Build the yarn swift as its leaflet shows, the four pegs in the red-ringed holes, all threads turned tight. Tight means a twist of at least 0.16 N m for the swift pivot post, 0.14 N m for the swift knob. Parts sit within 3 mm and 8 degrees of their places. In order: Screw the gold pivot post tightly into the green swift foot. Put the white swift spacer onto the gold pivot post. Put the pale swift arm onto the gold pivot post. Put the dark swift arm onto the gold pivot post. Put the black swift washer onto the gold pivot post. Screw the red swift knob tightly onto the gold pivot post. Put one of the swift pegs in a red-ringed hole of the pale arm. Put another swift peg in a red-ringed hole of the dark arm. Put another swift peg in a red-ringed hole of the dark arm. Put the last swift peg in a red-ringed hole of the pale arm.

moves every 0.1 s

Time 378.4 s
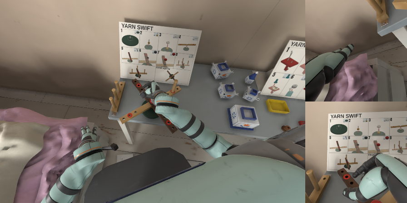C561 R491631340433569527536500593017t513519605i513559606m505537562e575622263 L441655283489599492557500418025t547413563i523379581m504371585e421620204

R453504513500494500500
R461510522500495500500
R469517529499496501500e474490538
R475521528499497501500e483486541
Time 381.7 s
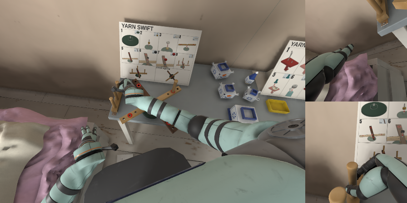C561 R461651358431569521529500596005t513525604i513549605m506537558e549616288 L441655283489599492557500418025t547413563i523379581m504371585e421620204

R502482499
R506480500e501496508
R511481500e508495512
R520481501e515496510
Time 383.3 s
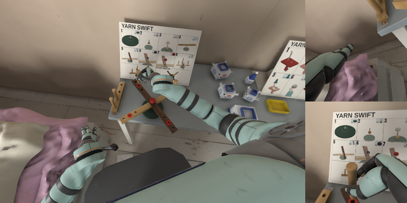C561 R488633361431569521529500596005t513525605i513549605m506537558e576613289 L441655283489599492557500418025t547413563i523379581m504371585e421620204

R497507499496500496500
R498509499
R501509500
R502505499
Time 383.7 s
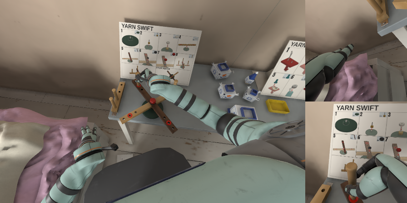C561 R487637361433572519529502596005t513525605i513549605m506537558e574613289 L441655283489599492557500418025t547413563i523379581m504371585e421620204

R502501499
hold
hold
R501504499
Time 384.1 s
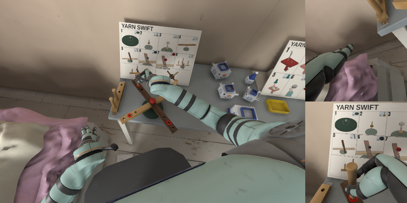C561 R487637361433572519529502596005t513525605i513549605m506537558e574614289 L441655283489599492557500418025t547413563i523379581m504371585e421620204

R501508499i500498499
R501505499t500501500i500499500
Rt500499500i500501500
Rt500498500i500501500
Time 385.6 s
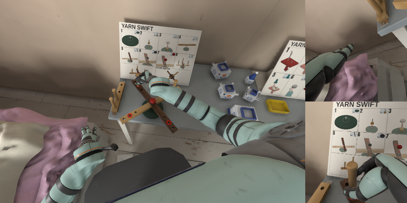C561 R487639361433572519529502596014t513520605i513558605m506536562e574614288 L441655283489599492557500418025t547413563i523379581m504371585e421620204

R516483494t500499500i500501500e511496503
R516480485500499500500
R510480475i500501500
R496487466500498501500
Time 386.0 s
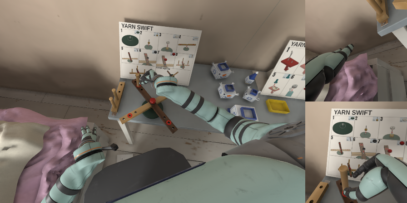C561 R493631354433572518528502596015t513520605i513559605m506536562e580614285 L441655283489599492557500418025t547413563i523379581m504371585e421620204

R482496461501496501500e487510486
R472500463501495501500e480510491
R467502471501495502500e475508497
R467511490501494502500
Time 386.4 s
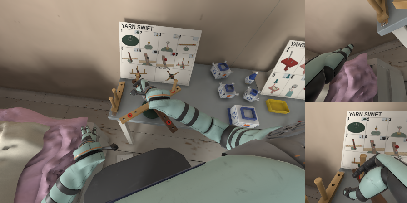C561 R483631340431571515523501597016t513520605i513559605m506536562e574618280 L441655283489599492557500418025t547413563i523379581m504371585e421620204

R471521508501494501500
R476525515501496501500
R480524513
R484519508
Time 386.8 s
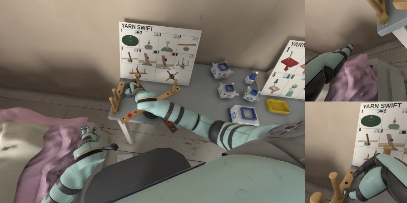C561 R469641343429570512516500599016t513520605i513559605m506536562e566617284 L441655283489599492557500418025t547413563i523379581m504371585e421620204

R488514503
R494507501
hold
hold
hold
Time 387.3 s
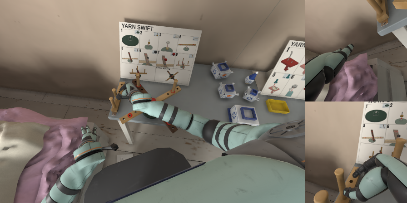C561 R465645345429570512516500599016t513520605i513559605m506536562e562618285 L441655283489599492557500418025t547413563i523379581m504371585e421620204

hold
R494506501e488497508
R487512502
R487512503
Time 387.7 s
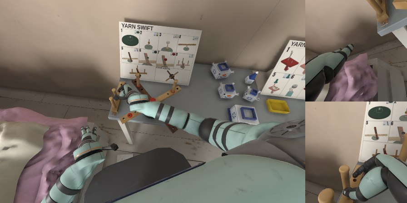C561 R461649345429570512516500599016t513520605i513559605m506536562e559617286 L441655283489599492557500418025t547413563i523379581m504371585e421620204

R490510502
R495505500
hold
R502499499
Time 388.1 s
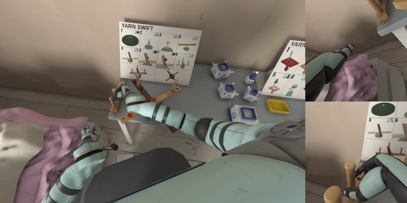C561 R459651346429570512516500599016t513520605i513559605m506536562e555617286 L441655283489599492557500418025t547413563i523379581m504371585e421620204

Rt500504500i500497500
Rt500506500i500495500
Ri500495500
Rt500505500i500495500
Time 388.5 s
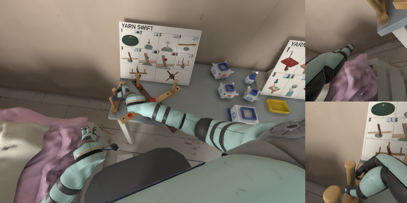C561 R459651346429570512516500599009t513524605i513555605m506536562e556617286 L441655283489599492557500418025t547413563i523379581m504371585e421620204

Rt500505500i501495500
Rt500505500i501495500
Rt500502499i500498499
Rt500504498i500496498m500500498
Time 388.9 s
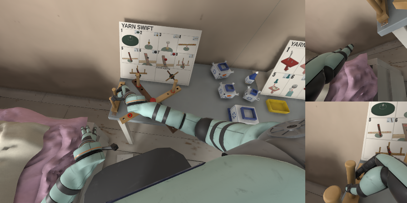C561 R459651346429570512516500599005t513527605i513552606m506536562e556617286 L441655283489599492557500418025t547413563i523379581m504371585e421620204

hold
Rt500506499i501495499m500500497
hold
hold
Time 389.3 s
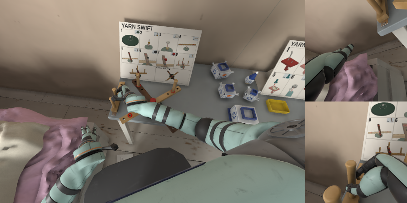C561 R459651346429570512516500599004t513528605i513552605m506536559e556617286 L441655283489599492557500418025t547413563i523379581m504371585e421620204

Rm500500498
R501497499
R501490499
R502482500
R506478501498498500500
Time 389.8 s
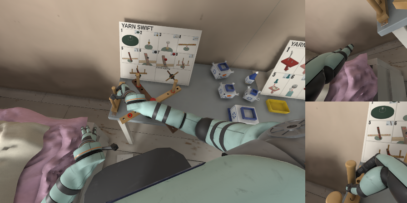C561 R459647346429570512516500599004t513528605i513552605m506536558e556617286 L441655283489599492557500418025t547413563i523379581m504371585e421620204

R511476501497497499500e507492515
R520471503494495497500
R527468502492493495500
R532469491491491495500
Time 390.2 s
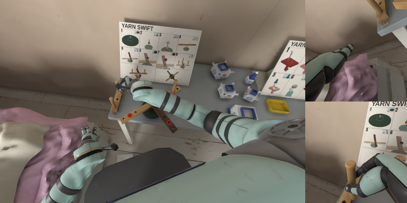C561 R467635346432573501509508599004t513528605i513552605m506536558e564613293 L441655283489599492557500418025t547413563i523379581m504371585e421620204

R536474480492490495500e529488512
R540486475494487496500e538486507
R544497475496485497500t501505499
R546500474498485499500
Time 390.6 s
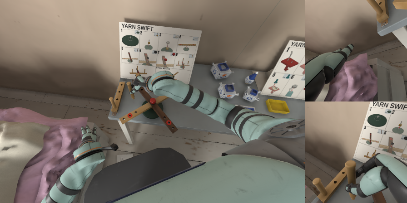C561 R481629337438577484494516599004t513528605i513552605m506536558e583608294 L441655283489599492557500418025t547413563i523379581m504371585e421620204

R547501472500486502500
R547500470502489504500
R547498469504492505500
R546497469504493506500
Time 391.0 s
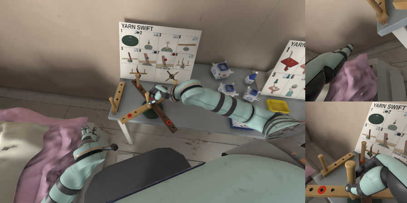C561 R504628323439575475475512596004t513528605i513552605m506536558e607599282 L441655283489599492557499418025t547413563i523379581m504371585e421620204

R546498469504494507500
R543499470505494507500
R538501473505495506500
R527509482503497504500
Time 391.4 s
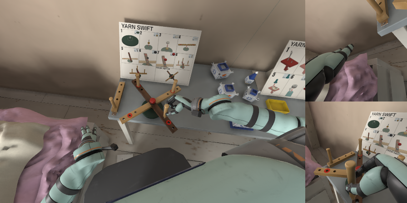C561 R521627310434571475466502594004t513528605i513552605m506536558e625583266 L441655283489599492557500418025t547413563i523379581m504371585e420620204

R515515491501498503500
R507511497
R503504499t502505499i500495499
hold
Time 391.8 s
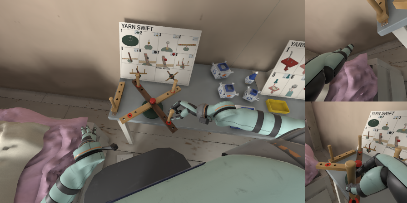C561 R525632308433570474464500593004t513528605i513552606m506536558e627580264 L441655283489599492557499418025t547413563i523379581m504371585e421620204

R502500499
R502501499
R503505499
R504509499
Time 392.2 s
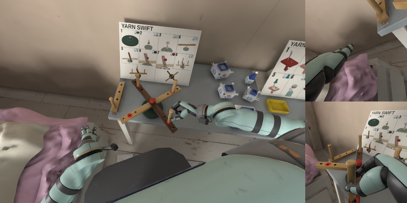C561 R525633308433569474464500593004t514528605i513552606m506536558e627580264 L441655283489599492557500418025t547413563i523379581m504371585e421620204

R504511499
R502510499
hold
R501501500t499505498
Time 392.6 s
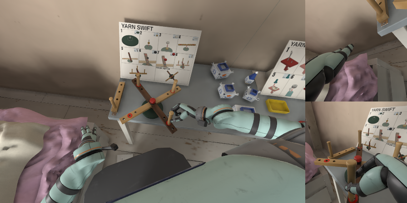C561 R525637308433570474464500593004t514528605i513552606m506536558e626582264 L441655283489599492557500418025t547413563i523379581m504371585e421620204

hold
R502500499
hold
hold
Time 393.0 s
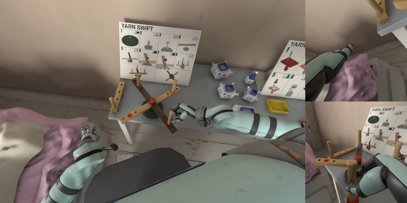C561 R525637308433570474464500593004t514528604i513552606m506536558e626582264 L441655283489599492557500418025t547413563i523379581m504371585e421620204

R501495499
R501491499
R502492499503500501500
R503495499505500501500
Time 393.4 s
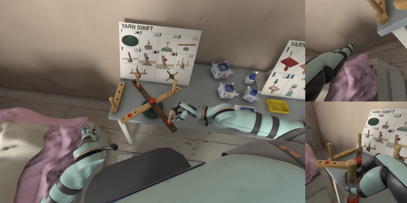C561 R525634308433570475464499593004t513528604i513552606m506536558e626581263 L441655283489599492557500418025t547413563i523379581m504371585e421620204

R502498498506500501500
R502499498507500501500
hold
hold
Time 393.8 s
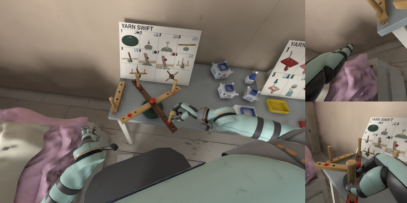C561 R526633307432571481464491593004t513528604i513552606m506536558e626583259 L441655283489599492557500418025t547413563i523379581m504371585e421620204

hold
R501503500
R500505499
R500506499
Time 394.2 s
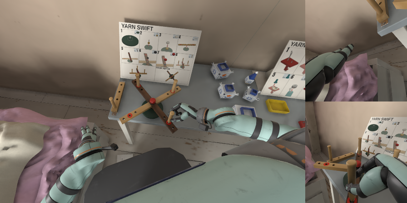C561 R525635307432571481464490593004t513528604i513552606m506536558e626584259 L441655283489599492557500418025t547413563i523379581m504371585e421620204

R501506499
R502504499
hold
hold
hold
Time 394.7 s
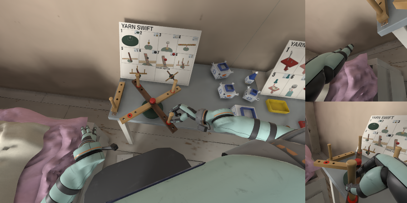C561 R525637307432571481464491593004t513528604i513552606m506536558e625585258 L441655283489599492557500418025t547413563i523379581m504371585e421620204

R501506500
R501511500t500503499
R502507499t500501500i500498500
R502502499t500499500i500501500
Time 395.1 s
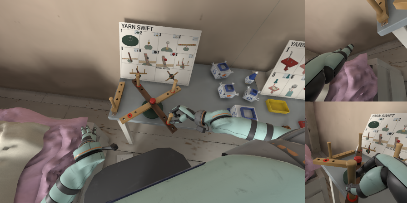C561 R525639307432571481464491593005t513527605i513552606m506536558e624586259 L441655283489599492557500418025t547413563i523379581m504371585e421620204

Rt500499500i500502500
Rt500498500i500502500
Rt500498500i500503500
Rt500495500i500505500m500500501
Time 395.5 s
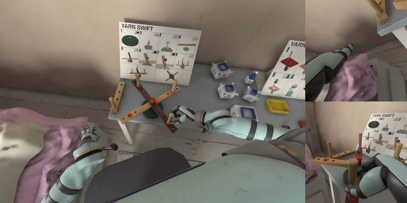C561 R525640307432571481464491593007t513526605i513554606m506536558e624586259 L441655284489599492557500418025t547413563i523379581m504371585e421620204

Rm500500502
Ri500502500m500499503
Rt500498500m500500502
Rm500500502
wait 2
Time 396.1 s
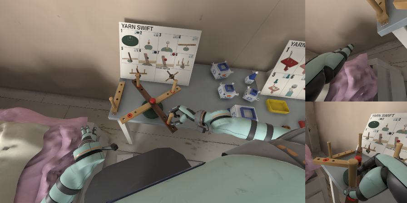C561 R525640307432571481464491593014t513521605i513558605m505536562e624586259 L441655284489599492557500418025t547413563i523379581m504371585e421620204

Ri500499499m499501501
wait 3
R510492502
R516483506t500498500i500502500
R513480514500503501500
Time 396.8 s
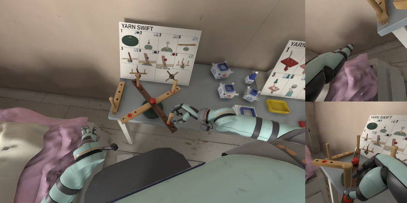C561 R528636309432571481464490593015t513520605i513558605m505537562e627581260 L441655284489599492557500418025t547413563i523379581m504371585e421620204

R505481523499506501500t500499500
R489486529499508500500
R473492531499510500500
R462494521499512500500
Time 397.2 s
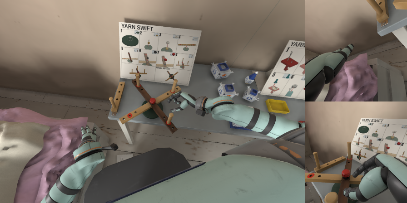C561 R523630321430570488475492597017t513519605i513560605m505537562e622589263 L441655284489599492557500418025t547413563i523379581m504371585e420620204

R456494509499513500500e445565496
R453496502499514500500
R453500500499515501500
R454505500499516501500
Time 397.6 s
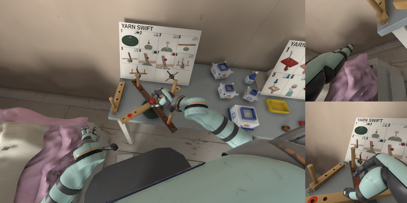C561 R503629325428570501496494600017t513519605i513560605m505537562e596615258 L441655283489599492557500418025t547413563i523379581m504371585e421620204

R456509501498517500500
R458511502498518500500e428521489
R458512502498518500500e441511503
R459513502498517500500e448505512
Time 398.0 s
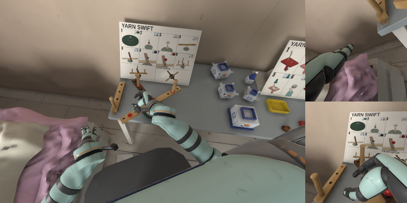C561 R483633327431570518523498597017t513519605i513560605m505537562e568624252 L441655284489599492557500418025t547413563i523379581m504371585e421620204

R460514502498516500500e453501517
R465517503499512500500e463498524
R471519506500507500500e473496527
R480517506e479496522
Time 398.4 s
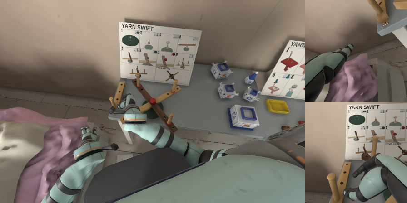C561 R469640329435570528540500592017t513519605i513560605m505537562e553624261 L441655284489599492557500418025t547413563i523379581m504371585e421620204

R488513505e484497514
R494507502e489498508
R499502500e493498505
Re494498504
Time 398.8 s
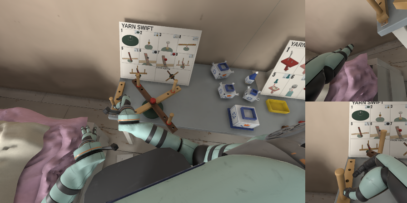C561 R463645331435570529541500591017t513519605i513560605m505537562e550623264 L441655283489599492557500418025t547413563i523379581m504371585e421620204

hold
R501500500
R496506503
R490511505500501501500
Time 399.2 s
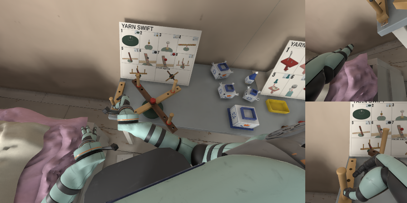C561 R461648332435570529541500591017t513519605i513560605m505537562e549623264 L441655284489599492557500418025t547413563i523379581m504371585e421620204

R489512505
R491510504e487495516
R496506502e492496515
hold
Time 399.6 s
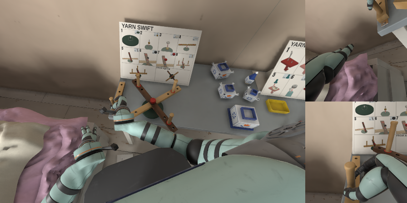C561 R458651333435570530541500591017t513519605i513560605m505537562e546622268 L441655283489599492557500418025t547413563i523379581m504371585e421620204

hold
Rt500504500i500499500
Rt500506500i500496500
Rt500506500
Rt500505500i500496500
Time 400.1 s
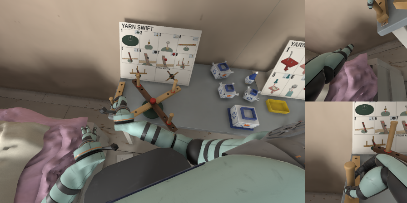C561 R458651333435570530541500591012t513523605i513558605m505537562e546622269 L441655283489599492557500418025t547413563i523379581m504371585e421620204

Rt500505500i500496500
Rt500505500i500496500
Rt500505500i500496500
Rt500501500i500499500
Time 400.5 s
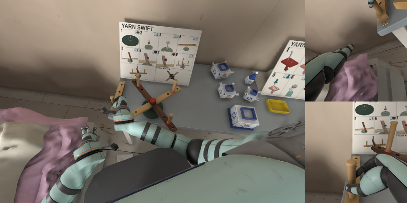C561 R458651333435570530541500591005t513528605i513554606m505537562e546622269 L441655283489599492557500418025t547413563i523379581m504371585e421620204

Rt500504498i500496499m500500499
Rm500500497
Rt500506499i500495499
Rm500500497
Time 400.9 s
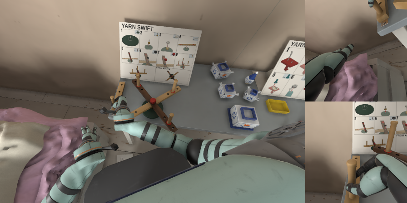C561 R458651333435570530541500591004t513529604i513553605m505537560e546622268 L441655283489599492557500418025t547413563i523379581m504371585e421620204

hold
hold
hold
R501491500
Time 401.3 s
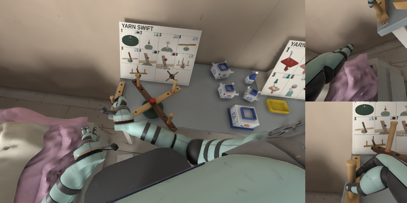C561 R458651333435570530541500591004t513529605i513553606m505537558e546622269 L441655283489599492557500418025t547413563i523379581m504371585e421620204

R502482499
R505480496500499500500
R510481493500497500500
R517480488500495500500e515502500
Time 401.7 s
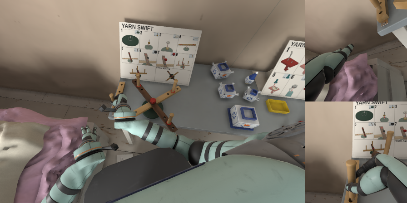C561 R460643332434570528539500592004t513529605i513553606m505537558e548623266 L441655283489599492557500418025t547413563i523379581m504371585e421620204

R524479483500493500500e527502506
R530477479500490500500e535501506
R533476477500489500500e535500497
R532477477500490500500e532498495
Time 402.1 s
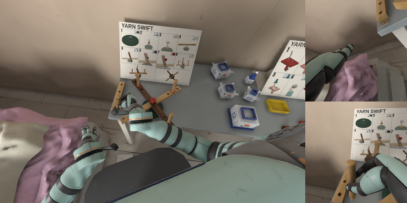C561 R471633323431570519526500596004t513529605i513553606m505537558e564623265 L441655283489599492557499418025t547413563i523379581m504371585e421620204

R528481479500491500500e529497498
R520495486500493500500e521497500
R511508493e512498501
R505508497500499501500e503499502
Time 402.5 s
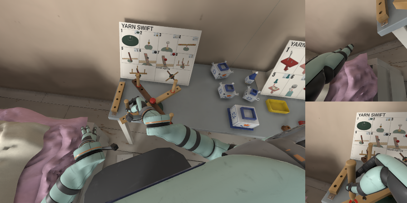C561 R479630317430570512517500599004t513529605i513553606m505537558e576622264 L441655284489599492557500418025t547413563i523379581m504371585e421620204

R502503499
hold
hold
R501502498503500500500
